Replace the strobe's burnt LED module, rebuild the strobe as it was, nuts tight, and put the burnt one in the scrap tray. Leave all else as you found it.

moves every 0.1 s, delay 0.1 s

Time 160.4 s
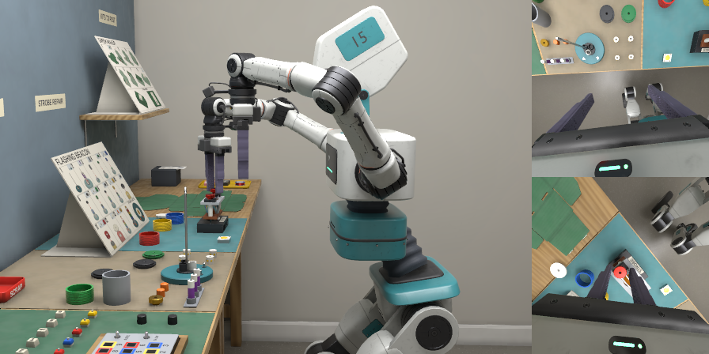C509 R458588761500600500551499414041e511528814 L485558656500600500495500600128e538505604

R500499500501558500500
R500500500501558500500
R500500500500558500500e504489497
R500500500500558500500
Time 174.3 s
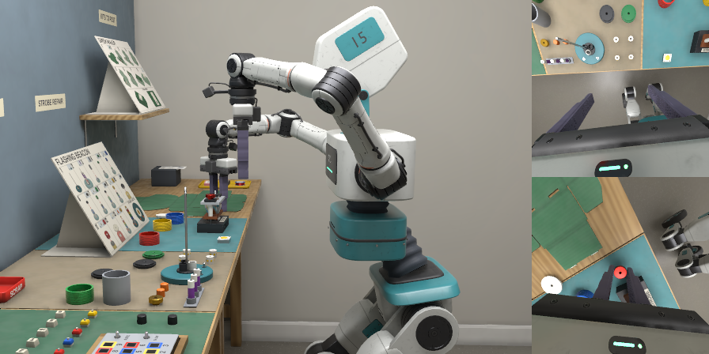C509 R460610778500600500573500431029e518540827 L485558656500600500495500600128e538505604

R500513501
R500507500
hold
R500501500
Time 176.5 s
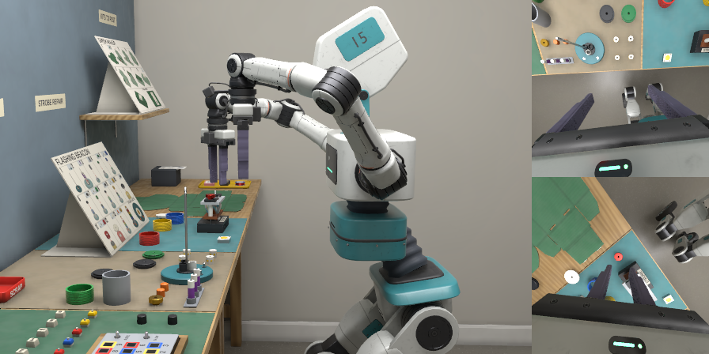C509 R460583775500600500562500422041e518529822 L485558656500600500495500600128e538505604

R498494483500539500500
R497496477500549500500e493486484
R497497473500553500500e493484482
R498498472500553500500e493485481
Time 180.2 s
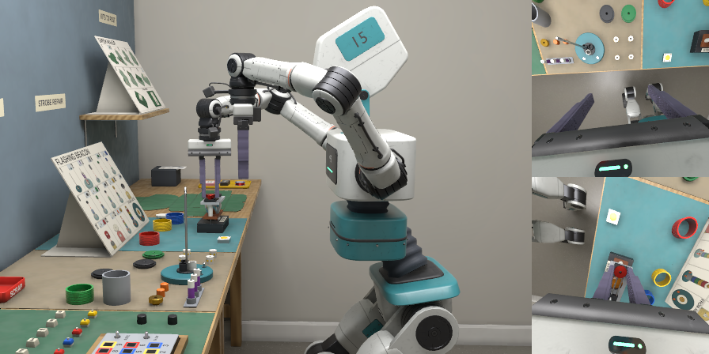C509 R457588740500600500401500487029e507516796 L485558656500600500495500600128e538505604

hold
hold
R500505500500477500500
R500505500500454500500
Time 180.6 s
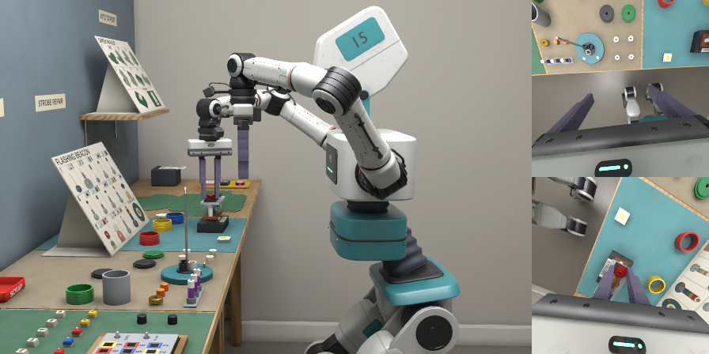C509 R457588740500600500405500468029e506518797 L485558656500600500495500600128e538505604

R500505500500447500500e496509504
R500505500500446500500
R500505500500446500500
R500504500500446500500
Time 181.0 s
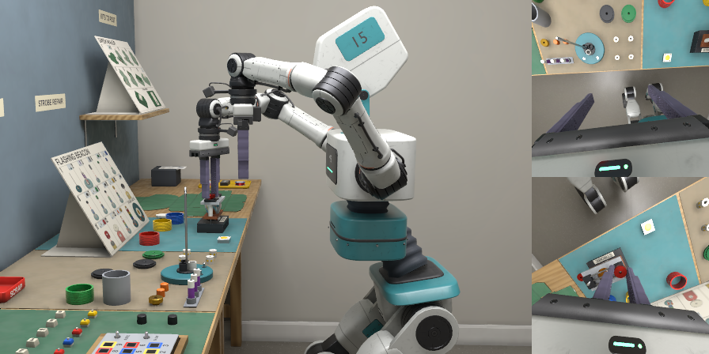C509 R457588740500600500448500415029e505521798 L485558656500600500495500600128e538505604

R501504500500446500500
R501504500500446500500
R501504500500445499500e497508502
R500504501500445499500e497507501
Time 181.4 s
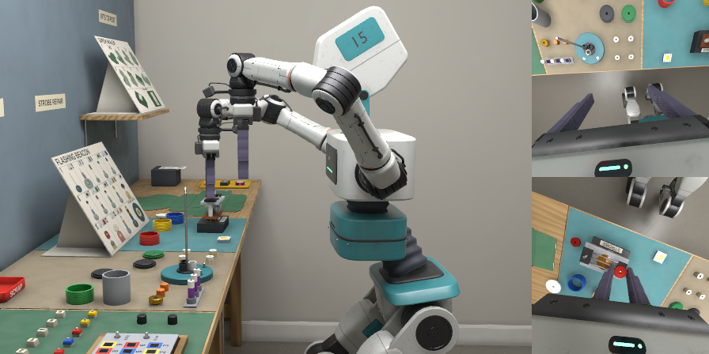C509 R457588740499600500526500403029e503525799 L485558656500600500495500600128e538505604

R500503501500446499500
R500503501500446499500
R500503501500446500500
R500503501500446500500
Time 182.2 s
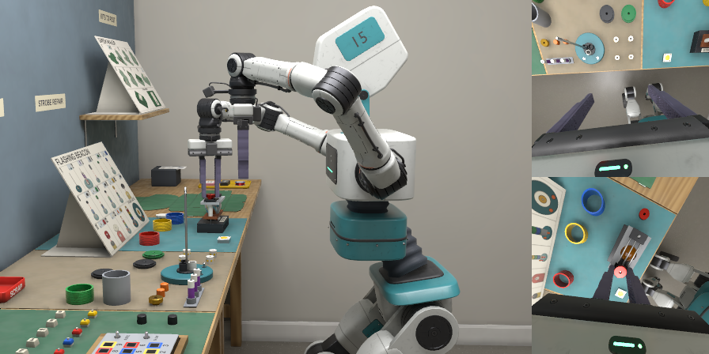C509 R457588740500600500595500533029e500531800 L485558656500600500495500600128e538505604

R500502501500446500500
R500502501500446500500e498504500
R500502501500446500500
R499501501500446500500
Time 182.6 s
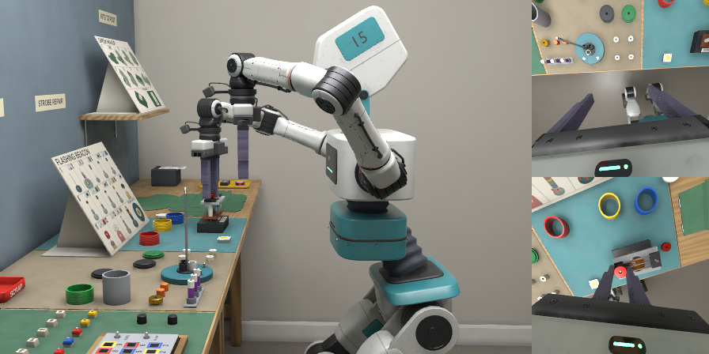C509 R457588740500600500541500591029e499534801 L485558656500600500495500600128e538505604

R499501500500446500500
R499501500500450500512
R499501500500469500500
hold
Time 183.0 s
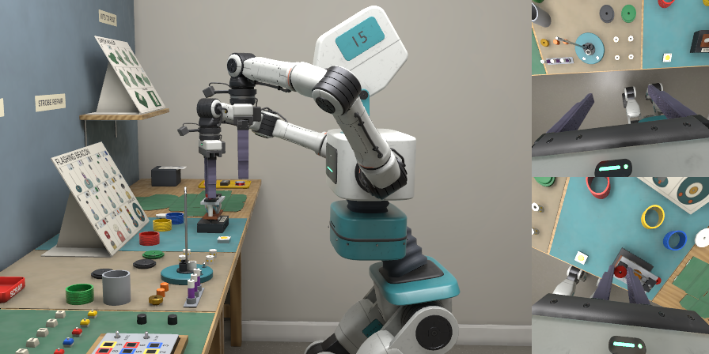C509 R457588740500600500458500591029e498537801 L485558656500600500495500600128e538505604

hold
R500501500
hold
hold
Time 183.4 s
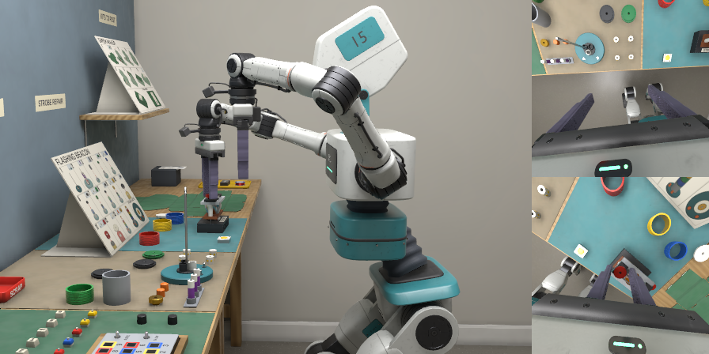C509 R457589740500600500455500589041e498538801 L485558656500600500495500600128e538505604

hold
R500500500500524500500e502494500
R500500500500549500500
R500499500500557500500
R500500500500558500500
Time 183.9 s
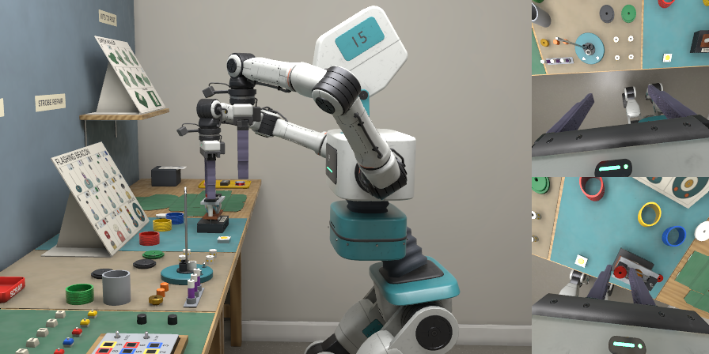C509 R457589740500600500490500599041e499536801 L485558656500600500495500600128e538505604

R500500500500558500500
R500500500500558500500e503491499
R500500500500558500500
R500499500500558500500
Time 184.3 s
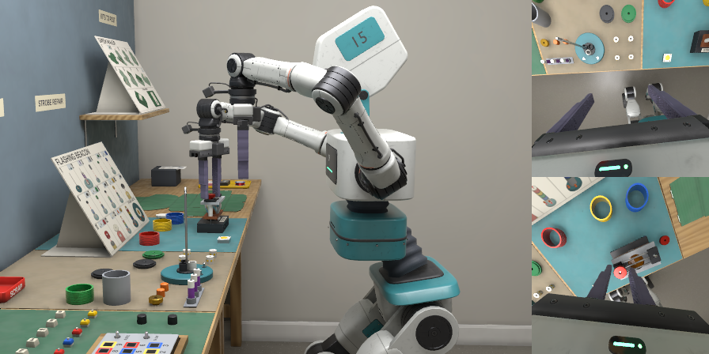C509 R457589740500600500570500571041e500533800 L485558656500600500495500600128e538505604

R500500500500558500500
R500500500500558500500e503491499
R500500500500558500500
R500499500500558500500
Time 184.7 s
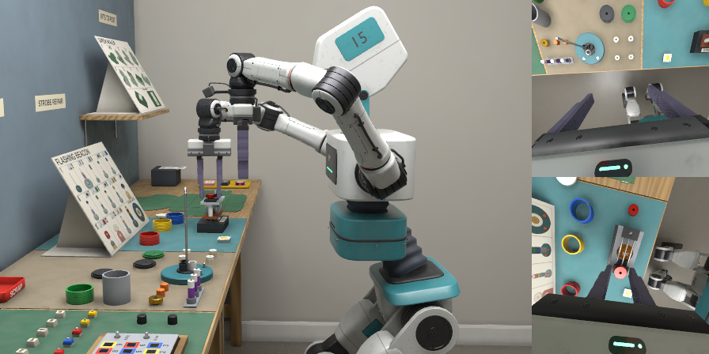C509 R457588740500600500598500479041e501529800 L485558656500600500495500600128e538505604

R501500500500558500500
R500500500500558500500e504490498
R500500499500558500500
R500500500500558501500
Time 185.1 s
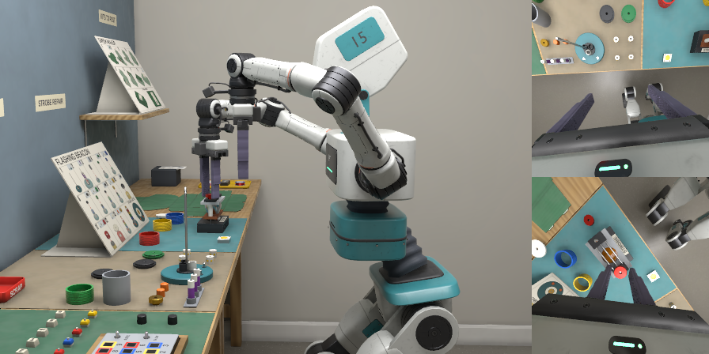C509 R457588740501600500555500417041e502526799 L485558656500600500495500600128e538505604

R500500500500558500500
R500499500500558500500e504489496
R500500500500558500500
R500500500500558500500
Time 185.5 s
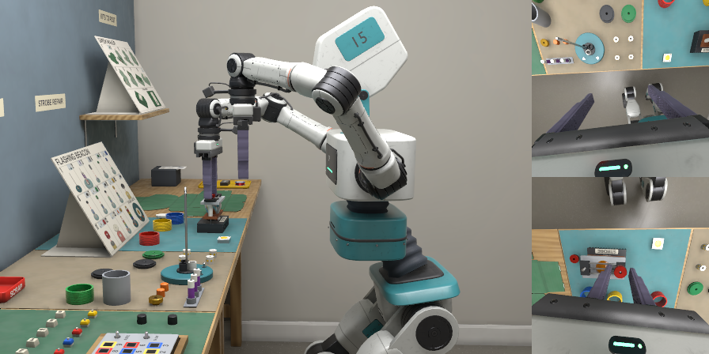C509 R457588740500600500459500409041e505521798 L485558656500600500495500600128e538505604

R500500500500558500500
R500500500500558500500e506487494
R500500500500557500500
R500499500500553500460
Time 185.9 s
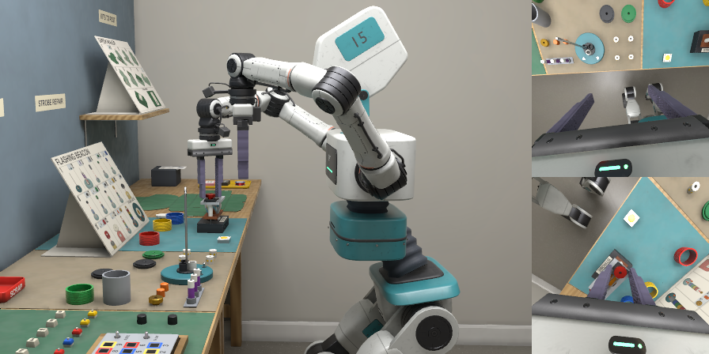C509 R457588740500600500404500474041e507516796 L485558656500600500495500600128e538505604

R500500500500533500500
R500500500500512500500
hold
R500500500
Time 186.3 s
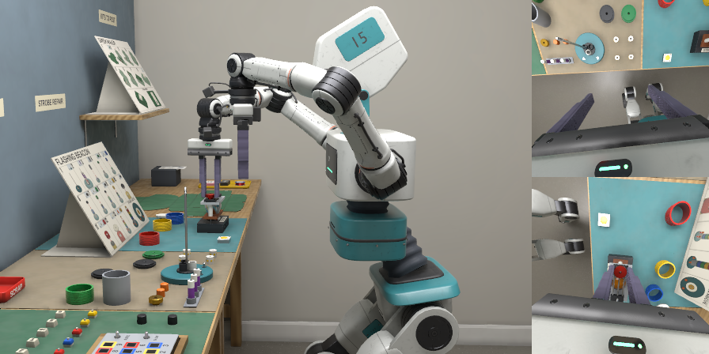C509 R457588740499600500401499514029e508514795 L485558656500600500495500600128e538505604

hold
hold
R500500500500475500500
R500500500500450500500
R500500500500443500500
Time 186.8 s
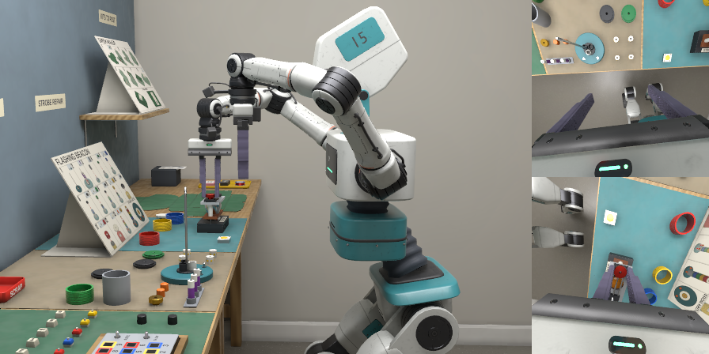C509 R457588740500600500401499488028e507515796 L485558656500600500495500600128e538505604

R500500500500443500500e495509503
R500500500500442500500
R500500500500442500500
R500500500500442500500
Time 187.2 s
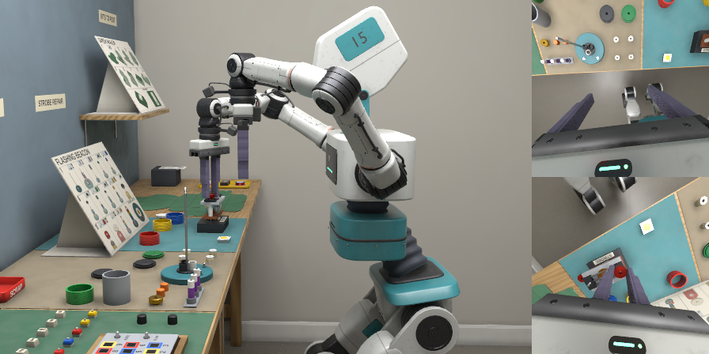C509 R457588740500600499446499416028e505520798 L485558656500600500495500600128e538505604

R500501500500442500500
R500501500500442500500e496507501
R500501500500442500500
R500501500500442500500
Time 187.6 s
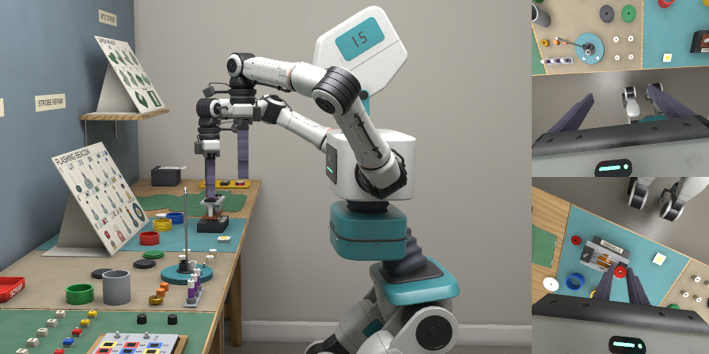C509 R457588740500600500531500405028e503525799 L485558656500600500495500600128e538505604

R500501500500442500500
R500501500500442500500
R500501500500442500500e498507501
R500501500500442500500
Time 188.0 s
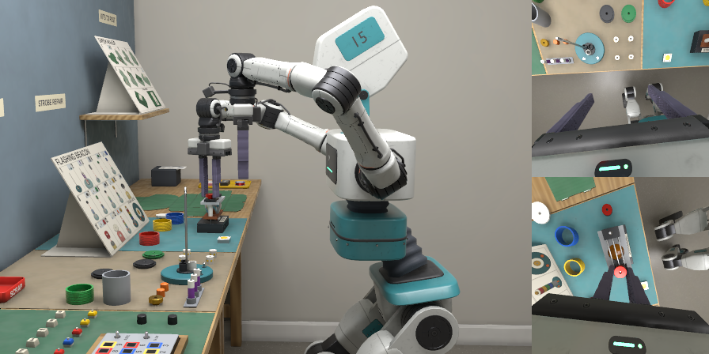C509 R457588740500600500593500464028e501529800 L485558656500600500495500600128e538505604

R500501500500442500500
R500501500500442500500
R500501500500442500500e498505501
R500501500500442500500
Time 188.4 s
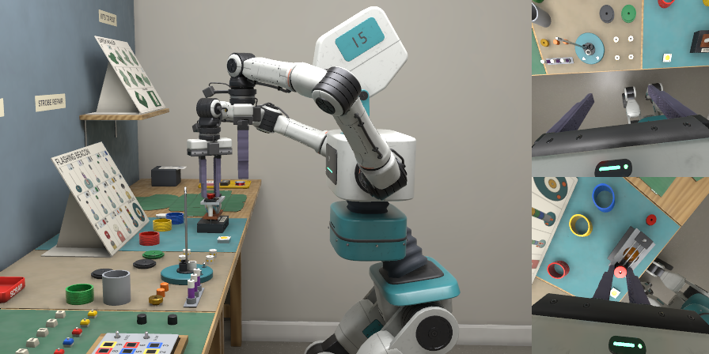C509 R457588740500600500581500559028e500533800 L485558656500600500495500600128e538505604

R500501500500442500500
R500501500500441500500
R500501500500441500500
R500501500500442500500e499504501
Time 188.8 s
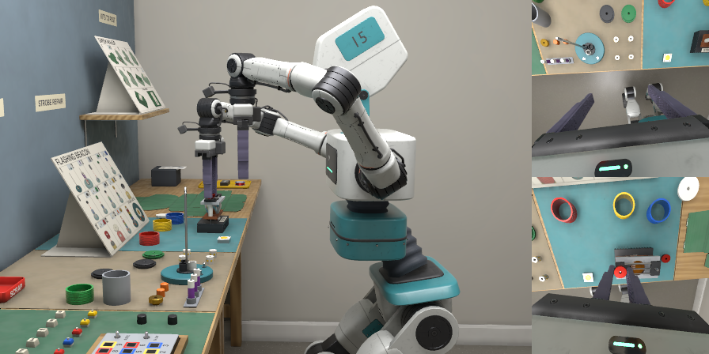C509 R457588740500600500516500599028e499535800 L485558656500600500495500600128e538505604

R500501500500446500512
R500502500500467500500
R500502500500489500500
hold
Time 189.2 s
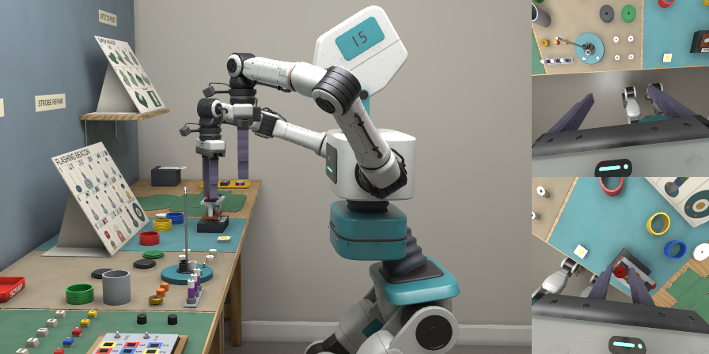C509 R457589740500600500455500589040e498537801 L485558656500600500495500600128e538505604

R500499500500500500500
hold
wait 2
R500500500500525500500
R500500500500549500500
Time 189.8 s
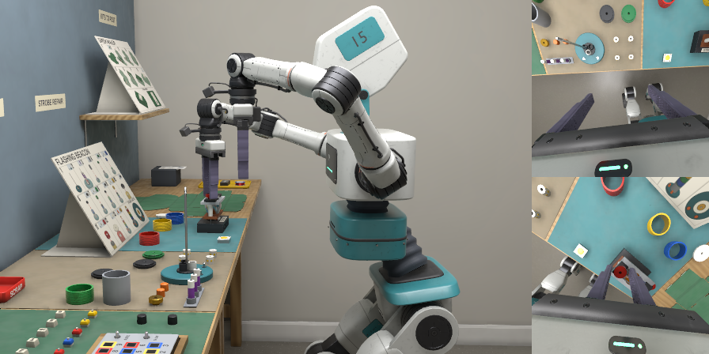C509 R457588740500600500459500591040e498537801 L485558656500600500495500600128e538505604

R500500500500557500500e502493499
R500500499500558500500
R500499500500558500500
R500500500499558500500
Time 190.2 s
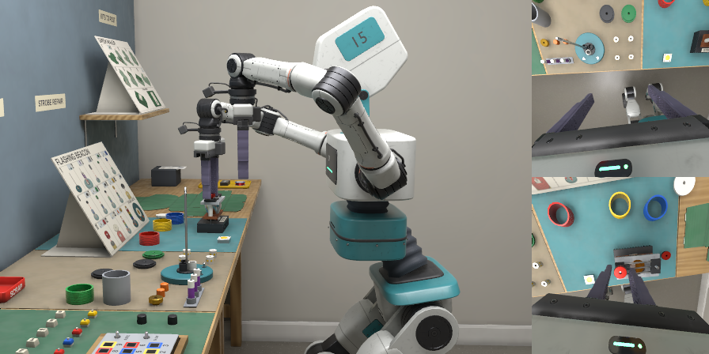C509 R457588740500600501544499590040e499535800 L485558656500600500495500600128e538505604

R500500500499558500500e503491500
R500500500500558500500
R500499500500558500500
R500500500500558500500
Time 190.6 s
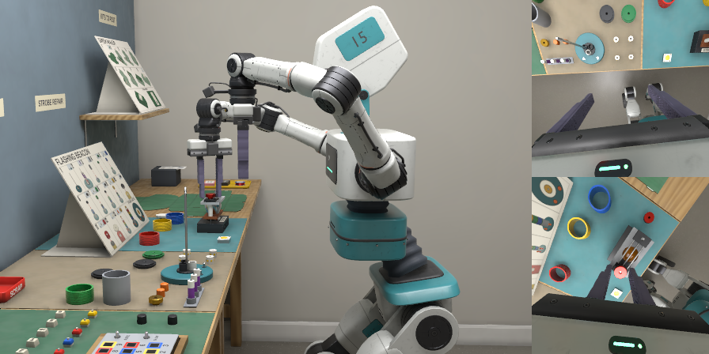C509 R457588740500600500597500523040e500531800 L485558656500600500495500600128e538505604

R500500500500558500500
R500500500500558500500e504489498
R500500500500558500500
R500499500500558500500
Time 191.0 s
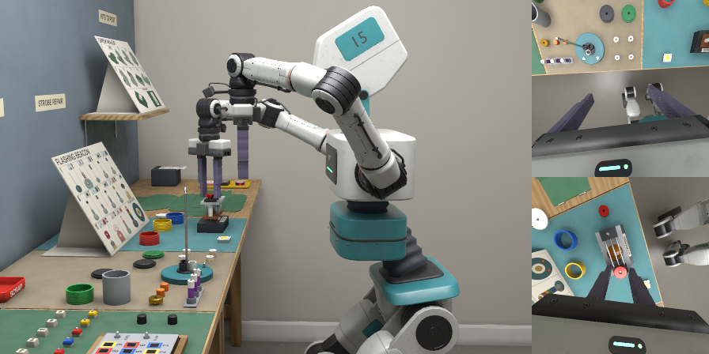C509 R457588740500600500579500439040e502528800 L485558656500600500495500600128e538505604

R500500500500558500500
R499500500500558501500
R500500500500558500500e504489497
R501500500500558500500
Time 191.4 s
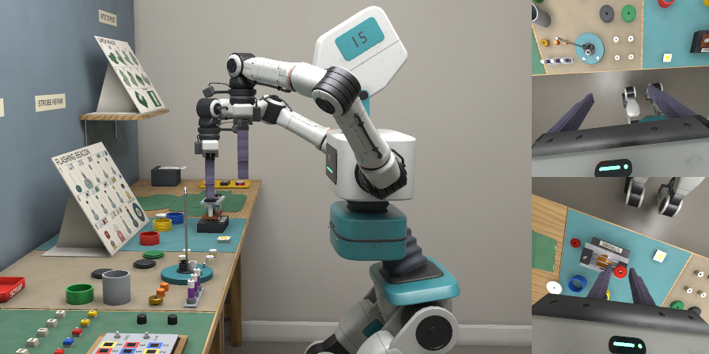C509 R457588740500600500503500400040e503525799 L485558656500600500495500600128e538505604

R500500500500558500500
R500500500500558500500
R500499499500558500500
R500499500500557500500e506486493
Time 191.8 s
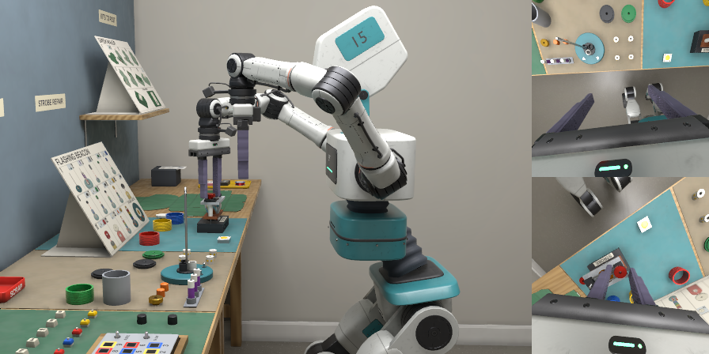C509 R457588740500600500417500444040e505519797 L485558656500600500495500600128e538505604

R500500500500558500500
R500500500500554500460
R500500500500533499500
R500500500500511500500
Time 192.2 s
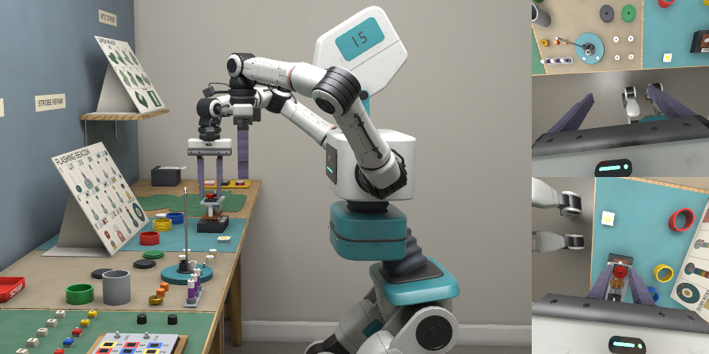C509 R457588740500600500401500510040e507515795 L485558656500600500495500600128e538505604

R500500500500502500500
hold
hold
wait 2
R500500500500475500500
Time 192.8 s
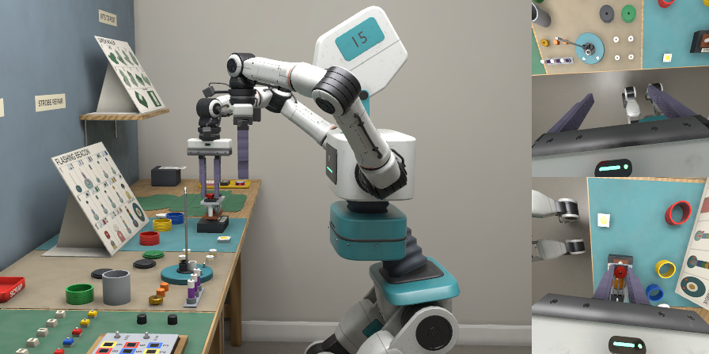C509 R457588740500600500401500515028e508514795 L485558656500600500495500600128e538505604

R500500500500450500500
R500500500500443500500
R500500500500443500500
R499500500500442500500e496509503
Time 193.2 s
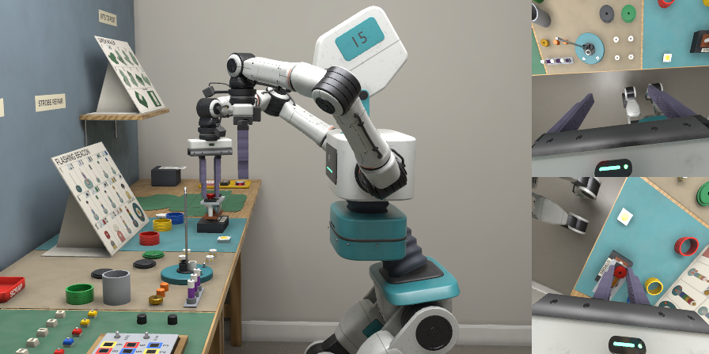C509 R457588740500600500410500457028e506518797 L485558656500600500495500600128e538505604

R499500500500442500500
R499500500500442500500
R500500500500442500500
R500500500500442500500
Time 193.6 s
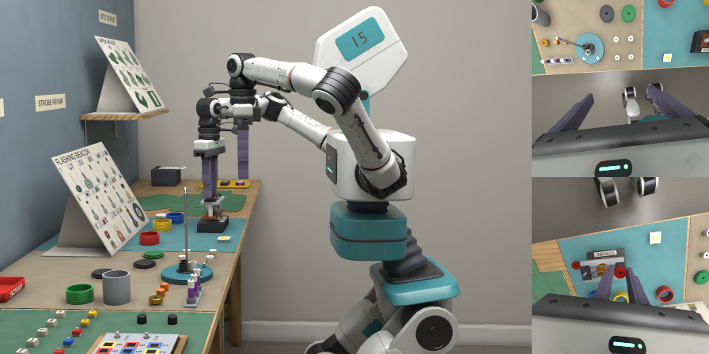C509 R457588740500600500487500401028e503524799 L485558656500600500495500600128e538505604

R499500500500442500500e497507502
R499500500500442500500
R499500500500442501500
R499500500500441501500
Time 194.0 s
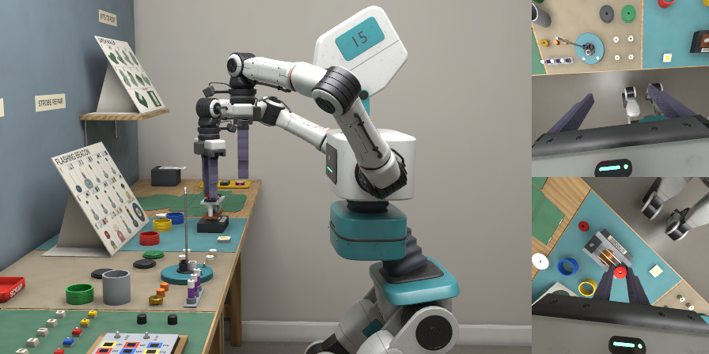C509 R457588740501600500560500420028e502527799 L485558656500600500495500600128e538505604

R499500500500442500500
R499500499500442500500e498506501
R500500499500442500500
R500501499500442500500
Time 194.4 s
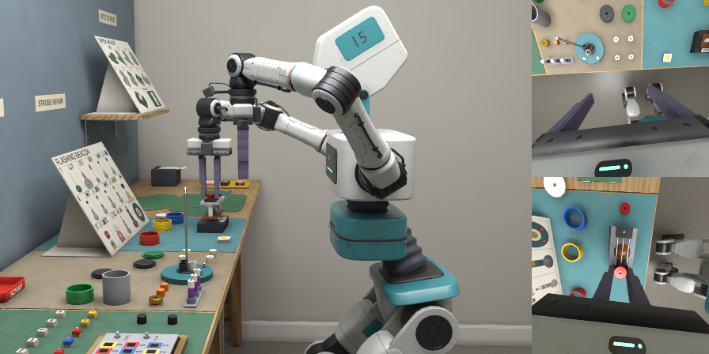C509 R457588740500600500600500497028e501530800 L485558656500600500495500600128e538505604

R500501499499442500500
R500501499499442500500e499505501
R500501500500442500500
R500501500500442500500
